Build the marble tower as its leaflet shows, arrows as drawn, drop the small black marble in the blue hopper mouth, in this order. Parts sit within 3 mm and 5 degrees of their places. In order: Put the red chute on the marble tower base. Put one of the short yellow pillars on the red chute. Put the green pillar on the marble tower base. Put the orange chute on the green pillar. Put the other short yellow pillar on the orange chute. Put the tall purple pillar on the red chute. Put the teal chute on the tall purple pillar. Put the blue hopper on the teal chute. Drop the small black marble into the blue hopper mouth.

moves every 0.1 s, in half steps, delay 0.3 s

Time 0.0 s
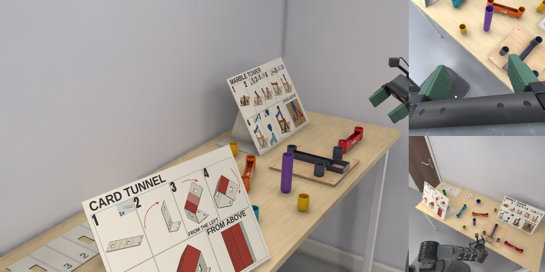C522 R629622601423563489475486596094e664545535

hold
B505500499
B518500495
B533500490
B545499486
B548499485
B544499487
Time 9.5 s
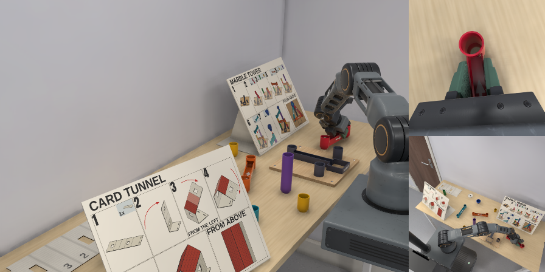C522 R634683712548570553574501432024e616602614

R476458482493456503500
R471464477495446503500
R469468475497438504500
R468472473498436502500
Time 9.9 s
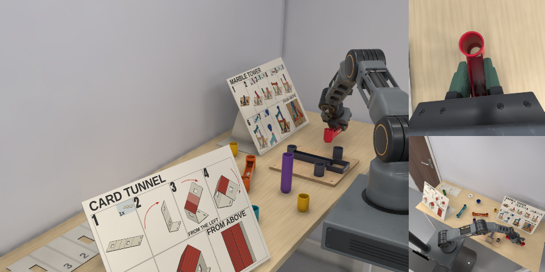C522 R630674709534572561587500452024e618589610

R466476470500436500500
R463484466500436502500
R461490462500436502500
R462498460498436502500
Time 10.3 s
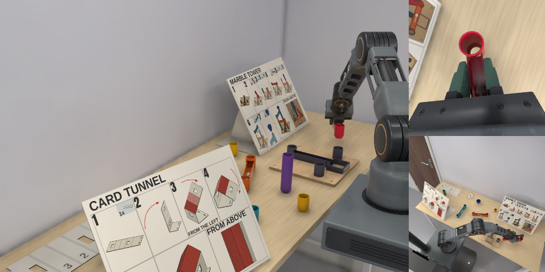C522 R623667703502572569600500498024e622577604

R462500460500436502500
R462502460500436502500
R462500460500436502500
R462500460502434502500
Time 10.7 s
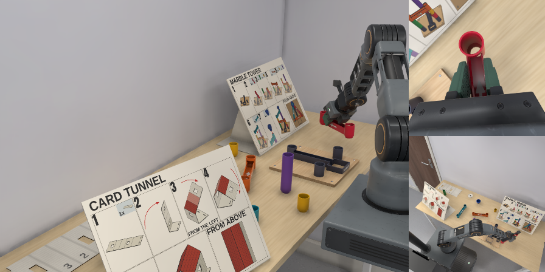C522 R614665694469572562589500545024e626573601

R462500458502434502500
R464500458501436504500
R466502458501436506500
R472504461501442504500
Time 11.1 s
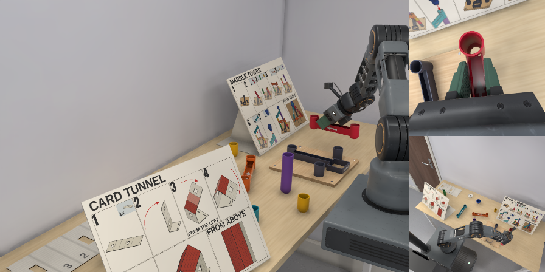C522 R606665685442571540557500582024e629574602

R477506468500454502500
R483506479500468500500
R490508488500480500500
R497504495
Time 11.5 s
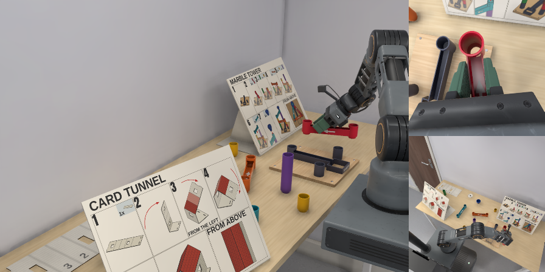C522 R600666676429569513518500598024e629578604

R500502498500498500500
R500500500
hold
hold
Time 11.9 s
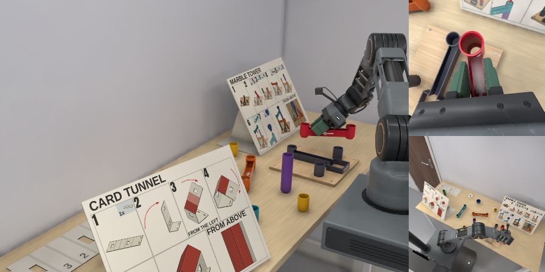C522 R598667675428569507509500600024e628580606

hold
R491500491
R481500481
R468502471
R457502463
R458504461
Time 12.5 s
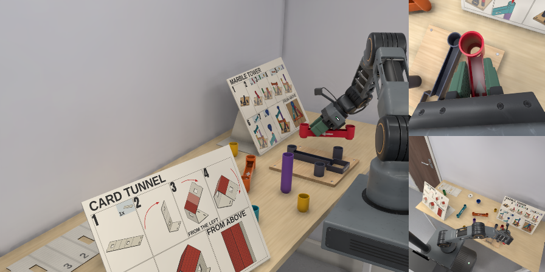C522 R596667673428569507509500600024e627579605

R465506466
R479510479
R487512490
R497516495
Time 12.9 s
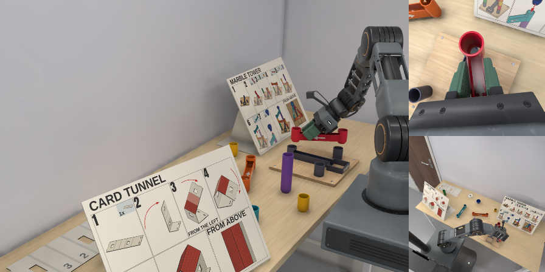C522 R588668665428569507509500600024e623574602

R500518498
R500516500
R500514500
R500510500
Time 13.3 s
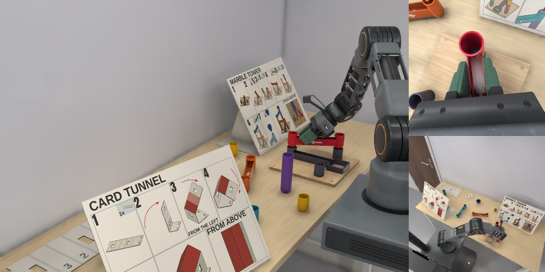C522 R586672663428569507509500600024e622575603

R500506500
hold
hold
R500504500498500500518
